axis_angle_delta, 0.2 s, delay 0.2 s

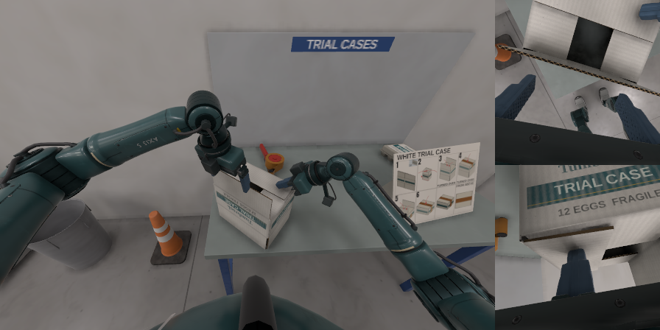R 523 -92 206, 37 60 -70, -85 53 1, 0. L 448 69 295, 21 -12 -97, -52 -85 -1, 104. Base. Camera 115 4 607, 79 3 -62, 4 -100 0

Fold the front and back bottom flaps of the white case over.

right position: 0.0 -0.1 -0.5; rotation: -0.71 0.71 -0.04 0.7; gripper: 0.0
left position: 1.5 -0.9 -3.2; rotation: -0.75 -0.66 -0.03 0.6
base: 0.0 0.0 0.0
